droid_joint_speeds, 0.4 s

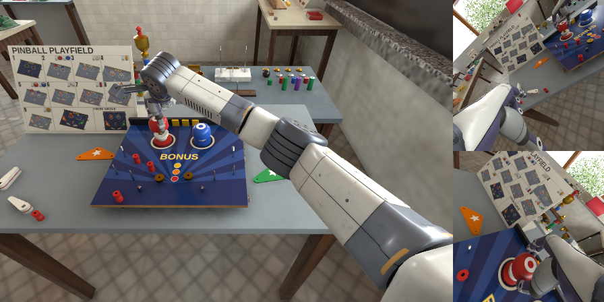R joints 76 0 -61 56 42 -72 32, 718 65 921, 0 2 -100, 96 30 1, 50, tips 15 13 124, 24 79 125, 7 79 125, -10 43 56, -22 42 51. L joints -26 67 59 128 82 -91 13, 377 442 1006, 0 0 -100, -99 10 0, 72, tips 15 13 123, 15 -106 124, 6 -43 75, -10 -40 66, -22 -39 59. Torso joints 619. Base. Head -13 44. Camera 130 -18 1335, 70 -16 -70, -22 -98 0

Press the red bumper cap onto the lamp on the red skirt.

[-0.04, 0.01, -0.06, -0.01, 0.00, 0.07, 0.02, 0.62, 0.000, 0.000, 0.000, 0.000, 0.000, 0.000, 0.000, 0.000, 0.000, 0.000, 0.000, 0.000, 0.000, 0.000, 0.000, 0.00, 0.01, 0.00, 0.00, 0.00, 0.00, 0.00, 0.25, 0.000, 0.000, 0.000, 0.000, 0.000, 0.000, 0.000, 0.000, 0.000, 0.000, 0.000, 0.000, 0.000, 0.000, 0.000, -0.002, 0.000, 0.000, 0.000, 0.00, 0.00]
